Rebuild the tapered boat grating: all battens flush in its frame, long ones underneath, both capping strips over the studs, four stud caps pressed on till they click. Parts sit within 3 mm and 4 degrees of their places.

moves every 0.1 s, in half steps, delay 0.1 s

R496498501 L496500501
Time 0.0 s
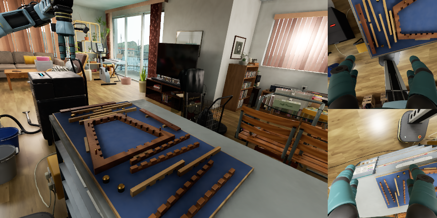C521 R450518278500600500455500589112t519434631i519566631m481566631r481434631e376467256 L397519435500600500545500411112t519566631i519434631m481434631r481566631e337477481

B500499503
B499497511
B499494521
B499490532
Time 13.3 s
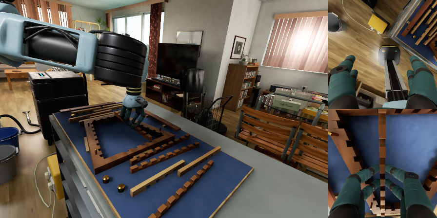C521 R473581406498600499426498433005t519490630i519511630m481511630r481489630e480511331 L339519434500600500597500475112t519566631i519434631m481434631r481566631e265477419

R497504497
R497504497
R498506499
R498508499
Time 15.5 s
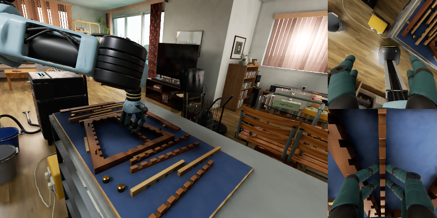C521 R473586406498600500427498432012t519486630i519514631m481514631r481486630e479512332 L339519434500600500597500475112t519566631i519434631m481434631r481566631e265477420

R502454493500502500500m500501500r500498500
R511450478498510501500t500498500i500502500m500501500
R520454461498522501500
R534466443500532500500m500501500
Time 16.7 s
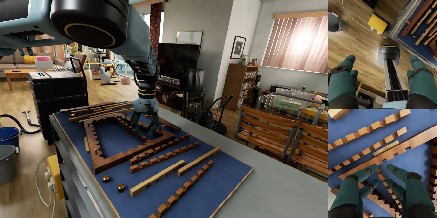C521 R490576380499600501403499477017t519483631i519517631m481516631r481484631e475490311 L339519434500600500597500475112t519566631i519434631m481434631r481566631e265477420

R551498415498546499500
R551498415500546500500
R551498415500548500500
R549498416499548498500
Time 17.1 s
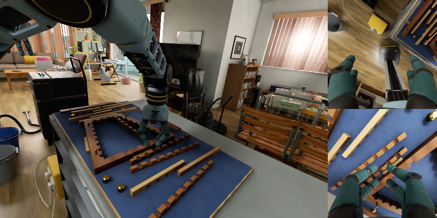C521 R499576366499600501400499504017t519483631i519517631m481516631r481484631e471483305 L339519434500600500597500475112t519566631i519434631m481434631r481566631e265477420

R551496415498548499500
R551496413498548499500
R551498415499548498500
R549498416499548498500
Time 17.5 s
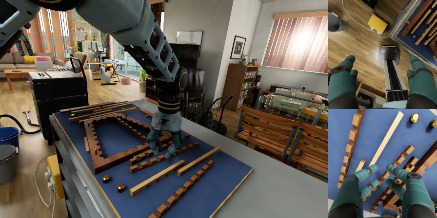C521 R508576352499600501405499532017t519483631i519517631m481516631r481484631e467480301 L339519434500600500597500475112t519566631i519434631m481434631r481566631e265477420

R549498416499546498500
R546498419498544499500e495504491
R542498428498540501500e497510490
R531500446498530501500
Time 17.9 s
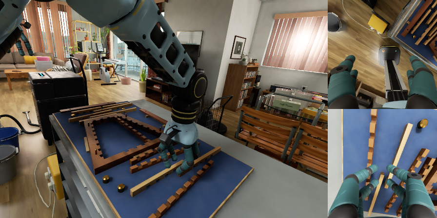C521 R517576338500600501417499556017t519483631i519517631m481516631r481484631e466479299 L339519434500600500597500475112t519566631i519434631m481434631r481566631e265477420

R518504468499518498500
R508504483
hold
hold
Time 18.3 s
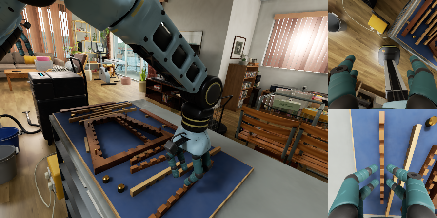C521 R521576331500600500426500567017t519483631i519517631m481516631r481484631e466480298 L339519434500600500597500475112t519566631i519434631m481434631r481566631e265477420

R498498499500500500500
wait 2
R498506499
R498514499
R498526499
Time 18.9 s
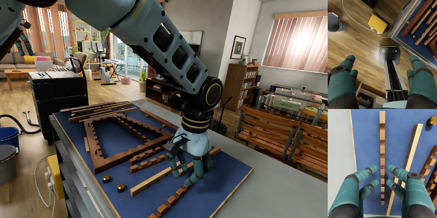C521 R521577331500600500426500567017t519483631i519517631m481516631r481484631e466480299 L339519434500600500597500475112t519566631i519434631m481434631r481566631e265477420

R498536499
R498542499
R496542499
R496536499
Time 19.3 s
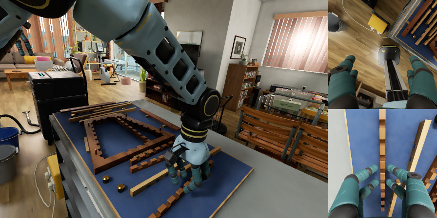C521 R521584331500600500426500567017t519483631i519517631m481516631r481484631e468483300 L339519434500600500597500475112t519566631i519434631m481434631r481566631e265477420

R498526499
R498516499
R498506499
hold
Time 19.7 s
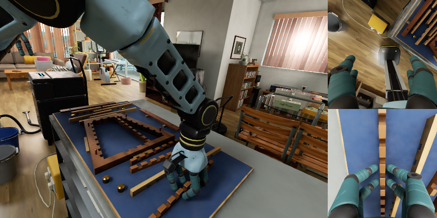C521 R521588331500600500426500567017t519483631i519517631m481516631r481484631e469484301 L339519434500600500597500475112t519566631i519434631m481434631r481566631e265477420

hold
Rt500506500i500496501m500496501r500504501
hold
Rt500506499i500496500m500495500r500504500
Rt500504500i500494500m500494500r500505500
